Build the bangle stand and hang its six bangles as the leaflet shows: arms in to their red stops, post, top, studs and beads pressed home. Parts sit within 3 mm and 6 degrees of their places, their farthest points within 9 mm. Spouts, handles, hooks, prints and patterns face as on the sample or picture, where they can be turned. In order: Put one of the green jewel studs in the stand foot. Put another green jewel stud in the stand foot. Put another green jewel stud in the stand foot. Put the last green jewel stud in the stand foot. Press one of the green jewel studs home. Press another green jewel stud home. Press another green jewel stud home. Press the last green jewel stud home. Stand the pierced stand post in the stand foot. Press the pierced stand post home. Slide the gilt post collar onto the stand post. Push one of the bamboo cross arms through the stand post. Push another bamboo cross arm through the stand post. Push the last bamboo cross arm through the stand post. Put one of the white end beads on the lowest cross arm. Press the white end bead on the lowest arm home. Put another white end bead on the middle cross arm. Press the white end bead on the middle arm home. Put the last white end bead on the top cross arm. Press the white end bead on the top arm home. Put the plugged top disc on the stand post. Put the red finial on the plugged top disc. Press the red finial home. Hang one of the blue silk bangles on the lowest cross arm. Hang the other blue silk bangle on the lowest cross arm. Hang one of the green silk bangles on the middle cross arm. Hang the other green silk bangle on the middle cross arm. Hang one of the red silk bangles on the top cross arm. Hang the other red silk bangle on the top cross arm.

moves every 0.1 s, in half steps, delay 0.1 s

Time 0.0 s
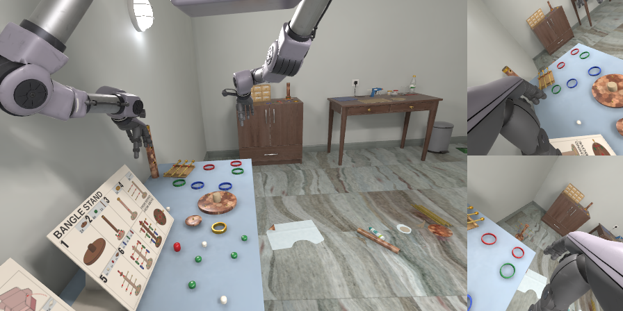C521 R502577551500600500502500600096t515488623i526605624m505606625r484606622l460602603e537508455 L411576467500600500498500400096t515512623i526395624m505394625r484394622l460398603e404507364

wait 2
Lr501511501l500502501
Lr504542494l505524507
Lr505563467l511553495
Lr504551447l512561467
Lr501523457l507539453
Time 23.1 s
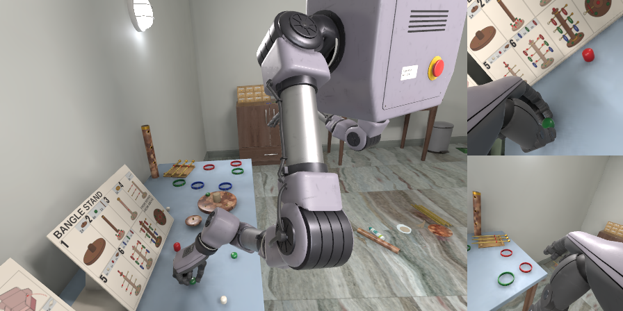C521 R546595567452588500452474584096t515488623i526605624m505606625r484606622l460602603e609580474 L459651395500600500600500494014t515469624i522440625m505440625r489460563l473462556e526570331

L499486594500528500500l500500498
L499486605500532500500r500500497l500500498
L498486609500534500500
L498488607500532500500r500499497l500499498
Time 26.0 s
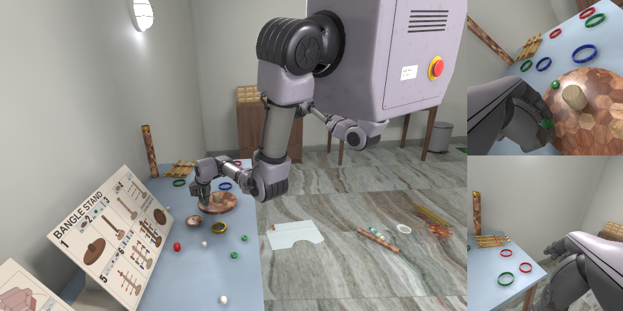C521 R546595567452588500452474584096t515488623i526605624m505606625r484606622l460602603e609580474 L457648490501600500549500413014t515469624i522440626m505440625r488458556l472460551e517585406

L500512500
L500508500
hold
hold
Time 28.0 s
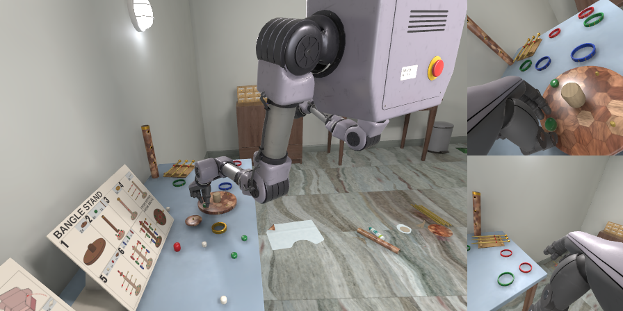C521 R546595567452588500452474584096t515488623i526605624m505606625r484606622l460602603e609580474 L458646487501600500548500412031t514476624i523430625m505430625r489460565l473463559e518586403

L517480423500508500500m500499500
L525488409500512500500
L527492406500514500500
L532498406500512500500
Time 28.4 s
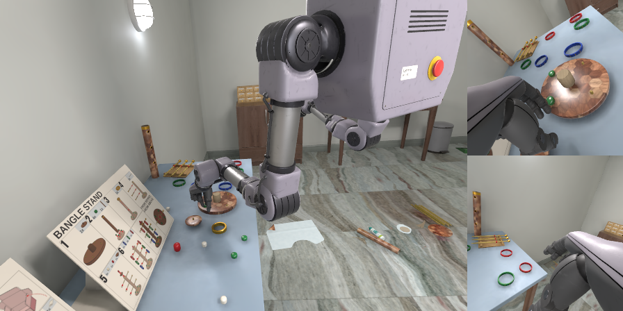C521 R546595567452588500452474584096t515488623i526605624m505606625r484606622l460602603e610580474 L463642469500600500540500408033t514477624i523430626m505430625r489460566l473463559e521588383

L535502407500512500500
L539506407500514500500
L543508406499516498500
L545508411499514498500
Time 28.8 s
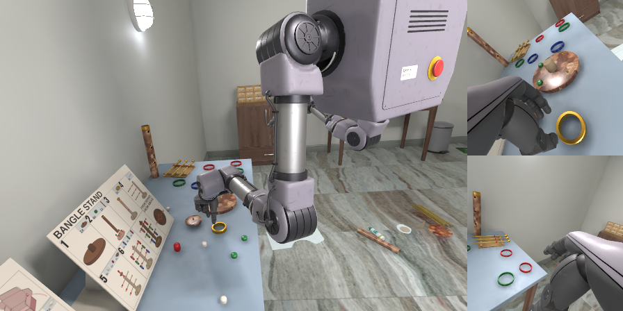C521 R546595567452588500452474584096t515488623i526605624m505606625r484606622l460602603e610580474 L471643449500600500531500405033t514477624i523430626m505430625r489460566l473463559e525585361

L546508413500512500500
L550506412500508500500
L550502414
L549496416
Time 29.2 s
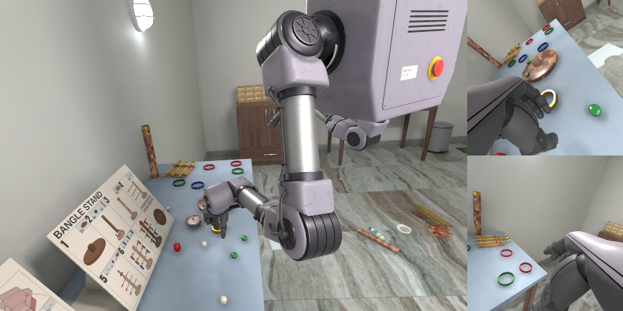C521 R546595567452588500452474584096t515488623i526605624m505606625r484606622l460602603e610580474 L482644430499600500525500403033t514477624i523430626m505430625r489460566l473463559e531577342

L544490425
L530490444
L518492466
L509496485
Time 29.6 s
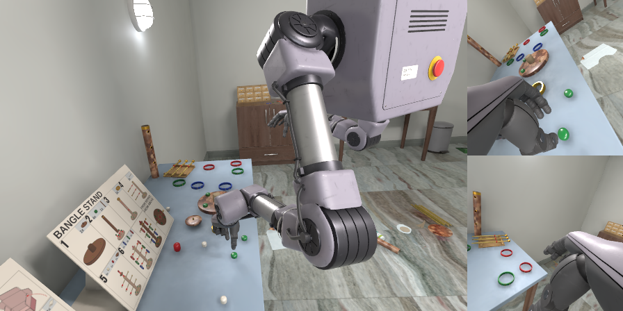C521 R546595567452588500452474584096t515488623i526605624m505606625r484606622l460602603e610580474 L489642418500600500525500403033t514477624i523430626m505430625r489460566l473463559e535568330

hold
L500500500
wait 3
L500506500500502500500
L500514500
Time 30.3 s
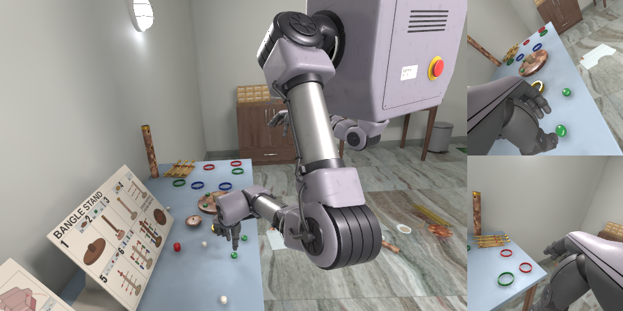C521 R546595567452588500452474584096t515488623i526605624m505606625r484606622l460602603e609580474 L489642417500600500525500403033t514477624i523430626m505430625r489460566l473463559e535567329

L500526500
L501536502
L501540502
L502534499
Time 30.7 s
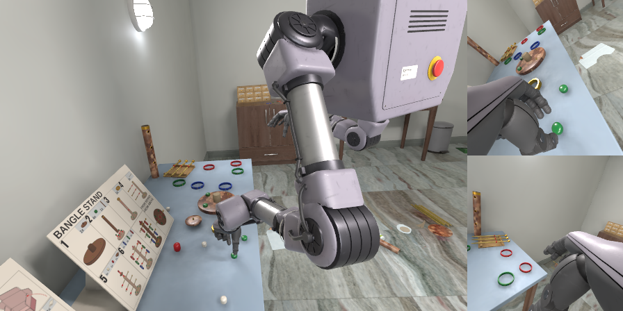C521 R546595567452588500452474584096t515488623i526605624m505606625r484606622l460602603e609580474 L489648417500600500524500403033t514477624i523430626m505430625r489460566l473463559e536570332

L499526498
L499520498t501499500i500503499m500501500
L500514500t501496500i499506499m500504500
L501510502
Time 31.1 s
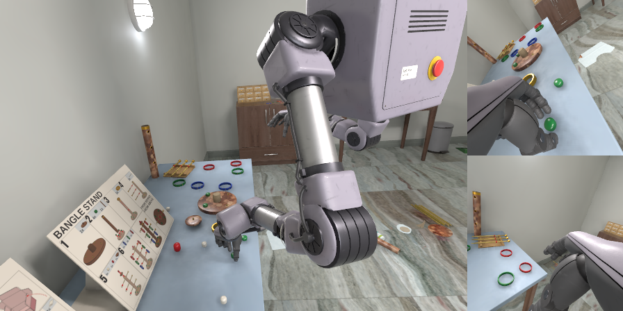C521 R546595567452588500452474584096t515488623i526605624m505606625r484606622l460602603e609580474 L489654417500600500524500403031t515477624i522431625m505430625r489460566l473463559e536571334

Lt500496500i500504500m500504500
Lt500497500i500503500m500504500
Lt500497500i500503500m500504500
Lt500497500i500504500m500504500
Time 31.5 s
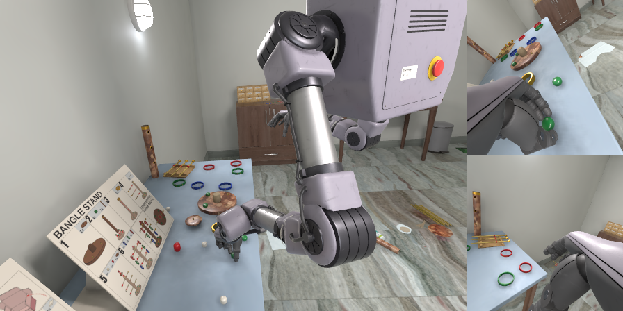C521 R546595567452588500452474584096t515488623i526605624m505606625r484606622l460602603e609580474 L489654417500600500524500403021t515472624i522437625m505435625r489460566l473463559e537571334

Lt500496500m500504500
Lt500499500i500504500m500504500
Lt500501500i500499500m500502500
Lt500492498i500503499m500503499r500500499l500500499
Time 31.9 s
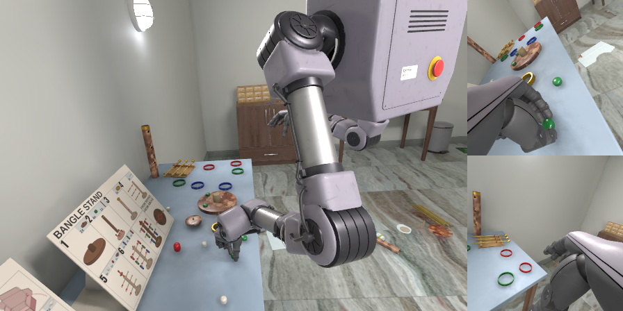C521 R546595567452588500452474584096t515488623i526605624m505606625r484606622l460602603e609580474 L489654417500600500524500403018t515472625i522439625m505439625r489460566l473463559e537571334

L500496500t501483495i500506498m500505497r500500497l500500497
L500488504500502500500t502480494i499508497m500507496
L498482520500504500500t501486496i499507498m500506497r500500497
L496480543500506500500m500507497r500500497l500500498
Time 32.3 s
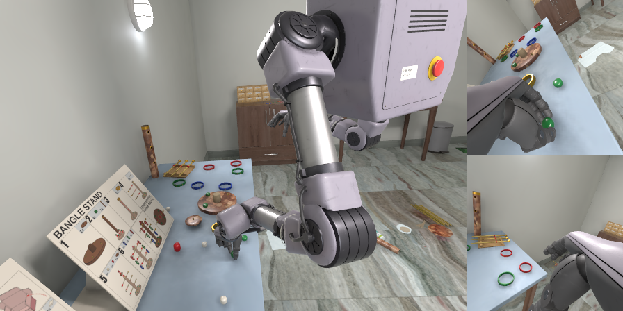C521 R546595567452588500452474584096t515488623i526605624m505606625r484606622l460602603e609580474 L489652419500600500523500403014t515468624i522440625m505439625r489460563l473463557e536572335

L495482571500510500500i499508498l500500498
L493484592502514499500t502486496r500500497l500500498
L491486602501516497500r500499497l500500498
L491486602500516500500t502485495m500508497l500499498
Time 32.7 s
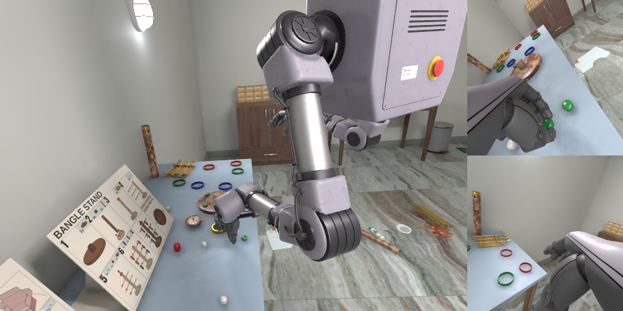C521 R546595567452588500452474584096t515488623i526605624m505606625r484606622l460602603e609580474 L488649437500600501514501401015t515469624i522440625m505439625r489460559l473462554e535580350

L491488602500516500500i499508497r500499498l500499498
L491488602500516500500t502484495r500499498l500499498
L491488602500516500500i499509497
L492486603500516500500t502483495m500509497r500499499l500499499
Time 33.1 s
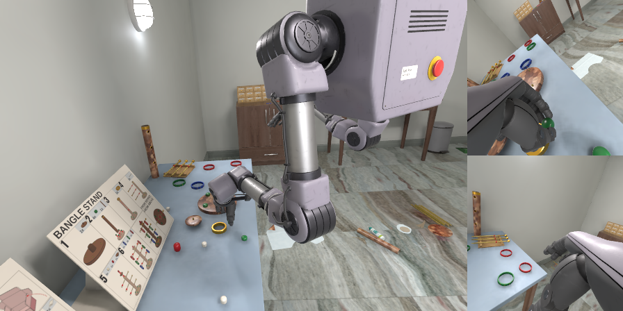C521 R546595567452588500452474584096t515488623i526605624m505606625r484606622l460602603e609580474 L486646459500600500502500400014t515468624i522440625m505439625r488458557l473461552e533587372

L492486605500516500500t502482494i499510497m500509496r500499499
L492488603500516500500t502481493i499510496l500499499
L492488603500516500500m500510495l500499499
L491488602500516500500
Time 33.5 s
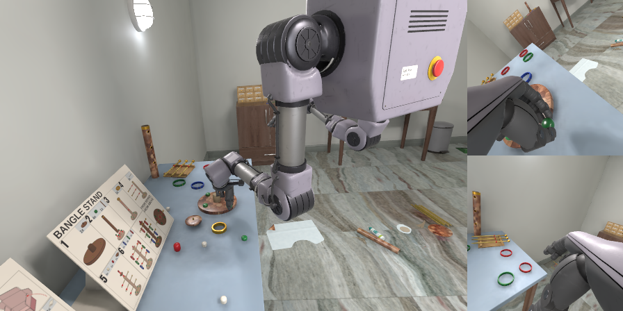C521 R546595567452588500452474584096t515488623i526605624m505606625r484606622l460602603e609580474 L484644481500600500489500401014t515468624i522440625m505439625r488457556l472460551e528588394

L492486603501516502500
L491486602501516502500
L492488595502516499500
L493490586502514499500
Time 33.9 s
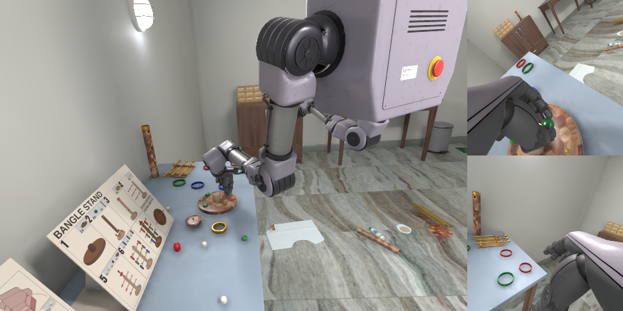C521 R546595567452588500452474584096t515488623i526605624m505606625r484606622l460602603e609580474 L482641503500600500477500403014t515468624i522440625m505440625r488457556l472460550e520582416

L494492563500510500500
L497494538
L498498516
L500500504
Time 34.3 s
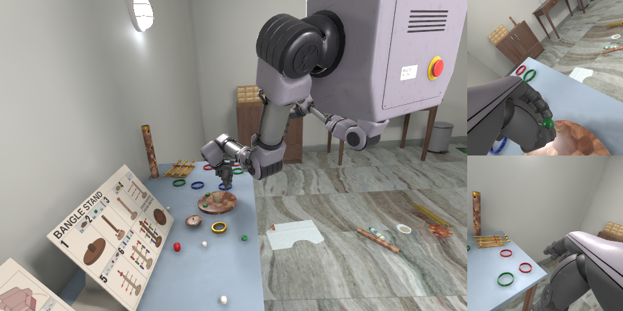C521 R546595567452588500452474584096t515488623i526605624m505606625r484606622l460602603e609580474 L481640513500600500473500404014t515468624i522440625m505440625r488457556l472460550e516577425

hold
hold
L502508499500502500500
L502516499
L501524497
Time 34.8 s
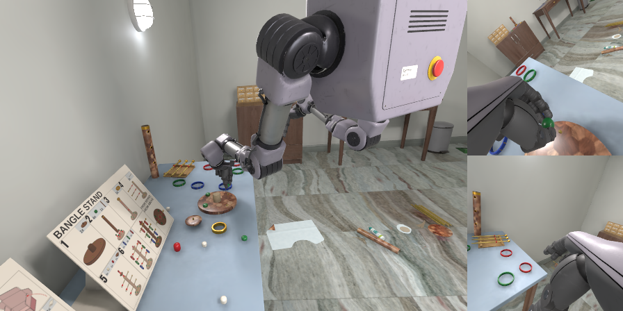C521 R546595567452588500452474584096t515488623i526605624m505606625r484606622l460602603e609580474 L481641513500600500472500404014t515468624i522440625m505440625r488457556l472460550e516577426

L499530498
L502532499
L500526500
L500520500
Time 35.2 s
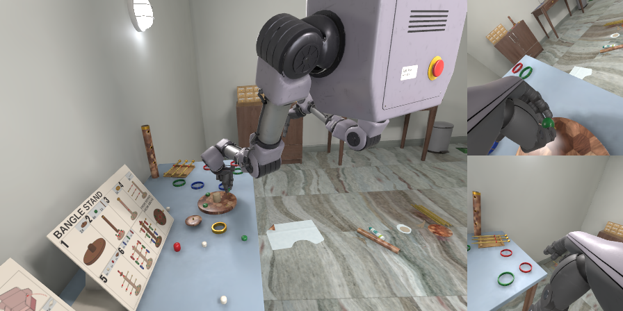C521 R546595567452588500452474584096t515488623i526605624m505606625r484606622l460602603e609580474 L481647513501600500472500404014t515468624i522440625m505440625r488457556l472460550e515576427

L500514500
L500510500
L502508499
hold
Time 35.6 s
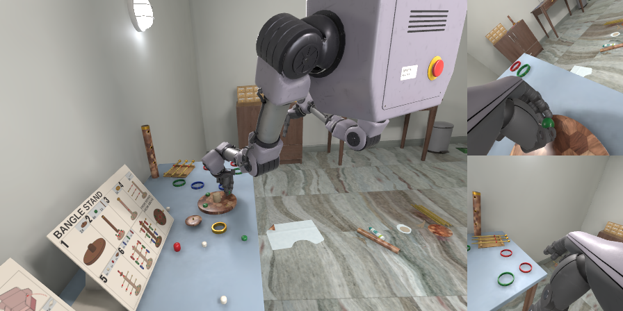C521 R546595567452588500452474584096t515488623i526605624m505606625r484606622l460602603e609580474 L481650513500600500472500404014t515469624i522440625m505440625r488457556l472460550e514576427

hold
Lt502485496i499507498m500507497
Lt501495499i500502499m500502499
Lt500501500i500499500m500499500
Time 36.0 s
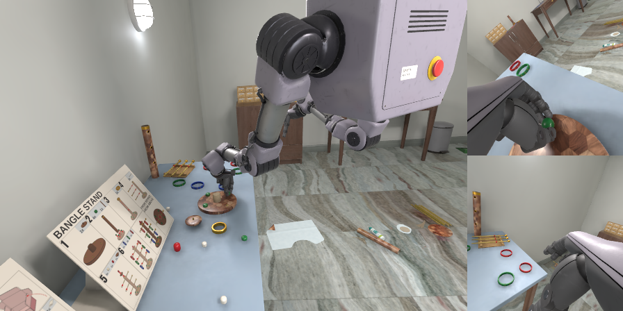C521 R546595567452588500452474584096t515488623i526605624m505606625r484606622l460602603e609580474 L481650513500600500472500404014t515469624i522440625m505440625r488457556l472460550e514576427

hold
Li500499500m500499500
Lt500500499i500499500m500499500
Lt500502500i500497500m500498500
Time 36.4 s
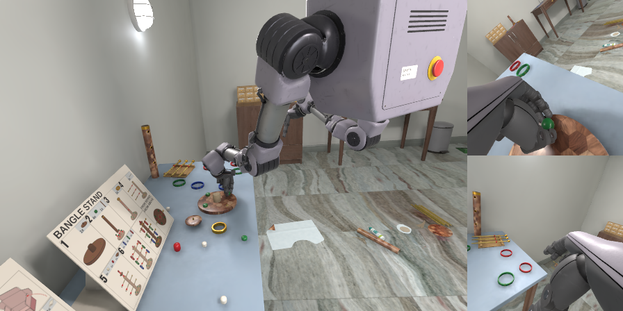C521 R546595567452588500452474584096t515488623i526605624m505606625r484606622l460602603e609580474 L481650513500600500472500404018t515471624i522439625m505438625r488457556l472460550e514576427

Li500498500m500498500
L500500500m500498500
L498492501t500503500i500496500m500496500r500501502l500501502
L499484498t500501500i500497500m500497500r500502506l501502505
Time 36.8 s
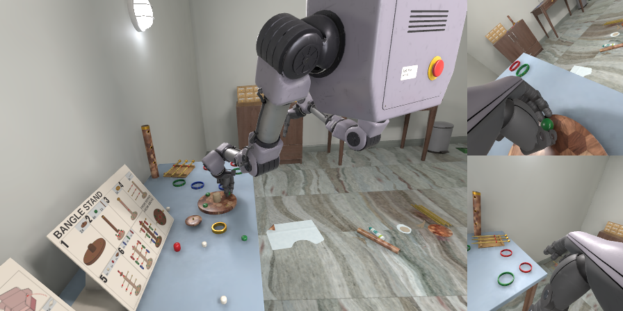C521 R546595567452588500452474584096t515488623i526605624m505606625r484606622l460602603e609580474 L481650513500600500472500404022t515473624i522436625m505435625r488457556l472460551e514576427

L504476483t500504500i501494500m500495500r500503507l501503506
L509470464r500502506l500502505
L513472434r500500505l500500504
L519476412r500500503
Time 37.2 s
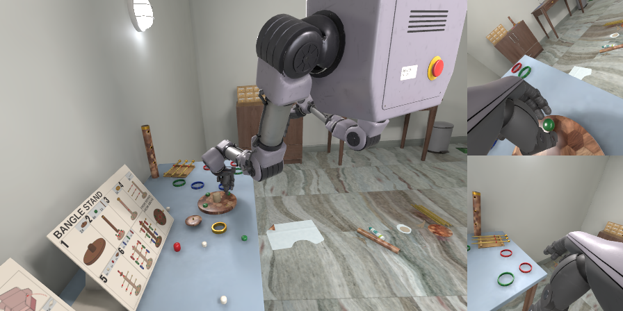C521 R546595567452588500452474584096t515488623i526605624m505606625r484606622l460602603e610580474 L483644507500600500472500404031t515476624i523430625m505430625r489460563l473463557e519581418

L521484396500500500500
L523490395r500500501l500500501
L523492395
L524496392
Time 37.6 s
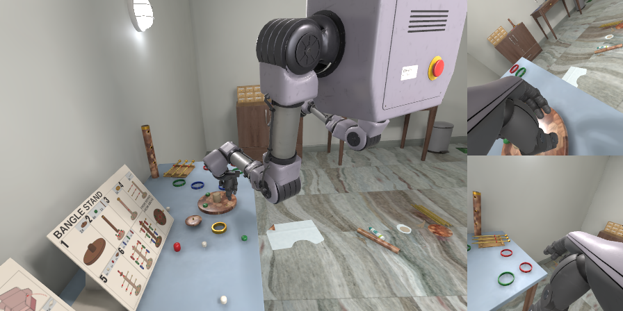C521 R546595567452588500452474584096t515488623i526605624m505606625r484606622l460602603e610580474 L487641486500600501472501404032t515477624i523430625m505430625r489460566l473462559e528587397

L523500390
L523502390
L523504390
L524506392
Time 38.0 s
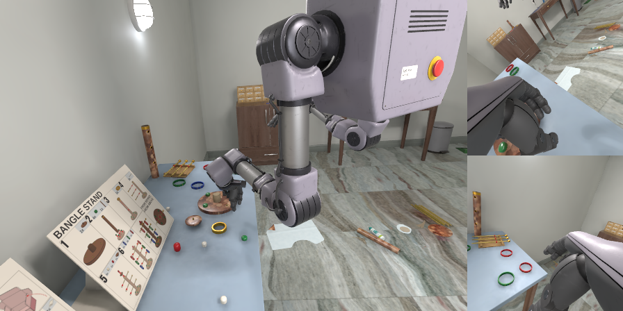C521 R546595567452588500452474584096t515488623i526605624m505606625r484606622l460602603e610580474 L492641463500600501472501404032t515477624i523430625m505430625r489460566l473462559e533587374

L524506397
L520506405
L515506427500500500500
L509504455
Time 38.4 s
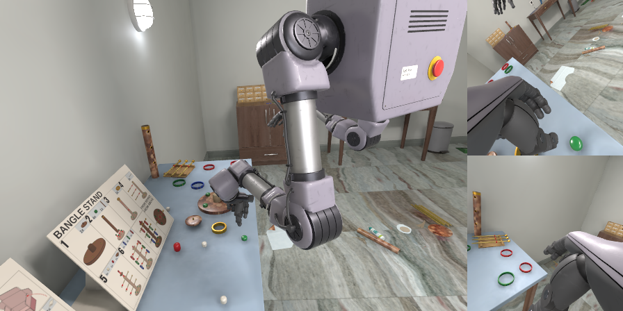C521 R546595567452588500452474584096t515488623i526605624m505606625r484606622l460602603e610579474 L497642441500600500472500404032t515477624i523430625m505430625r489460566l473462559e534582353

L505500481
hold
hold
hold
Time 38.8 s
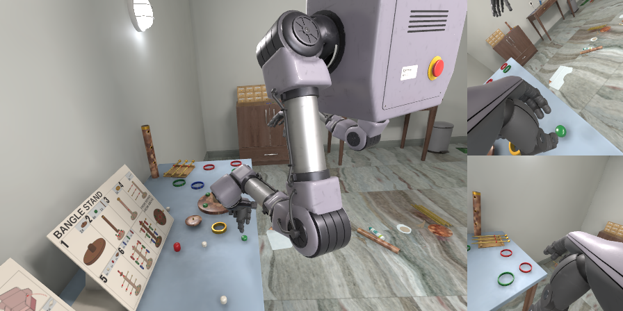C521 R546595567452588500452474584096t515488623i526605624m505606625r484606622l460602603e609580474 L498642437500600501472501404032t515477624i523430625m505430625r489460566l473462559e534580350

L500508500
L498516501
L498528501
L498536501498498501500
L501538502
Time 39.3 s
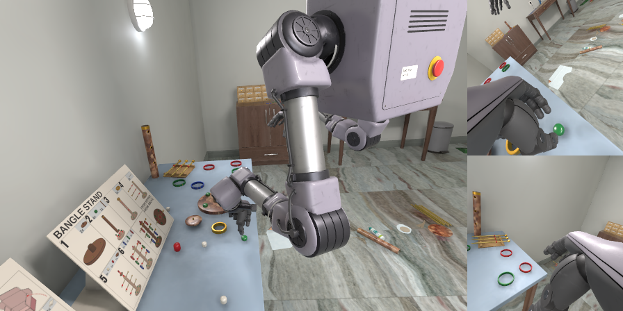C521 R546595567452588500452474584096t515488623i526605624m505606625r484606622l460602603e609580474 L498646437500600500472500404032t515477624i523430625m505430625r489460566l473462559e534581351

L501534502
L498526501
L499520498m500501500
L500514500t500496500i500503500m500504500
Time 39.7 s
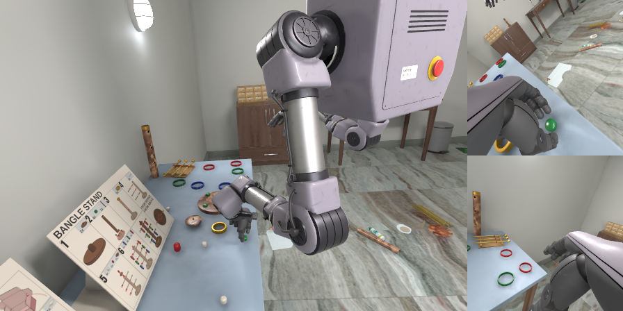C521 R546595567452588500452474584096t515488623i526605624m505606625r484606622l460602603e609580474 L498653438500600500473500404032t515477624i523430625m505430625r489460566l473462559e535582353

L500510500
L500504500i500503500m500504500
Lt500497500i500503500m500504500
L500500500499500498500i500503500m500504500
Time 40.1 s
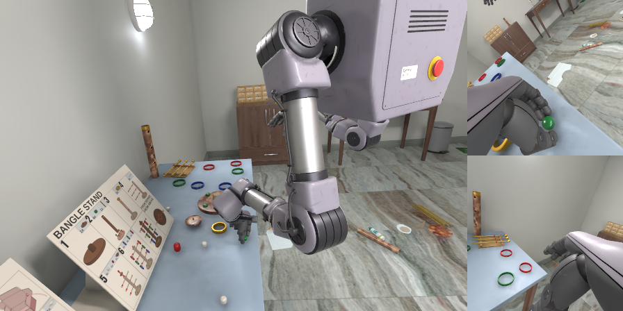C521 R546595567452588500452474584096t515488623i526605624m505606625r484606622l460602603e609580474 L498655438500600500473500404025t515473624i522433625m505434625r489460566l473462559e534582354

Lt500497500i500503500m500504500
Lt500497500i500503500m500504500
Lt500497500i500503500m500504500
Lt500497500i500504500m500505500
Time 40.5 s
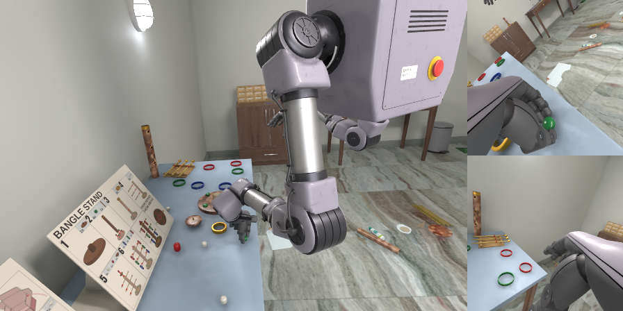C521 R546595567452588500452474584096t515488623i526605624m505606625r484606622l460602603e609580474 L498655438500600499473499404019t515471624i522436625m505439625r489460566l473462559e534582354

Lt500501500i500504500m500499500
Lt500499500i500499500m500501500
L502498499t501491498i500502499m500504498r500500499l500500499
L501492502t502483495i500505498m500508497r500500497l500500497
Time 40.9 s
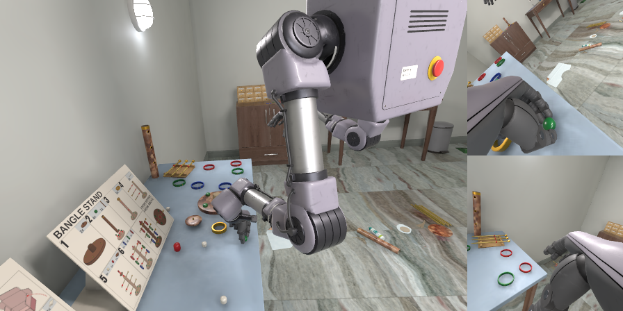C521 R546595567452588500452474584096t515488623i526605624m505606625r484606622l460602603e609580474 L498654438500600499473500404018t515471624i522438625m505440626r489460566l473462559e534582354

L495484513500504500500i499507498
L489476531500508500500i499508498m500508497r500500497
L481476553500516500500t501486496r500500497l500500498
L477478573500522500500l500500498
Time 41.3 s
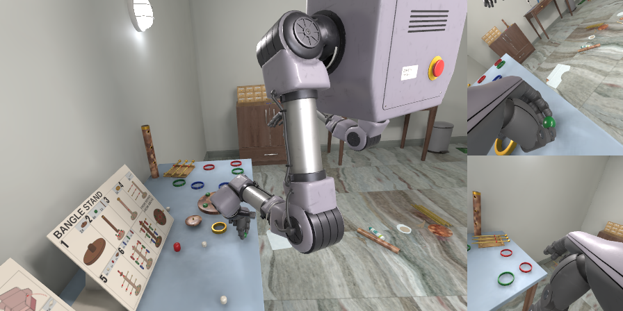C521 R546595567452588500452474584096t515488623i526605624m505606625r484606622l460602603e609580474 L496651442500600499469499405014t515468624i522438625m505441625r489460563l473462556e531584359

L471480586500524500500m500508496r500500497l500500498
L470480589500524500500t501484495i499509497m500509496r500499497l500499498
L470480589500526500500t501483495l500499498
L470480589500526500500t501482494r500499497l500499498
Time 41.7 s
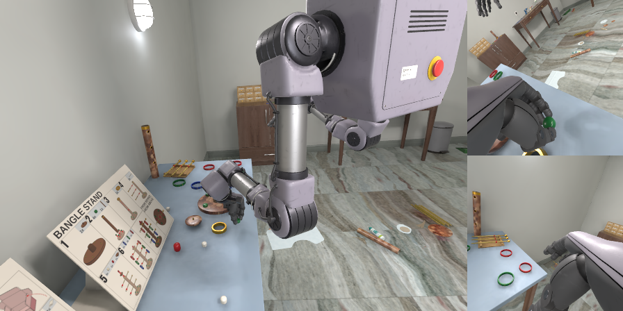C521 R546595567452588500452474584096t515488623i526605624m505606625r484606622l460602603e609580474 L490647460500600499452499412014t515469624i522438625m505441625r488459559l473462554e523588380

L470480589500526500500t502480493i499510496m500510495r500499498l500499498
L470480589500526500500
L472482583500524500500r500499499l500499499
L475484574500520500500i499510497r500499499l500499499
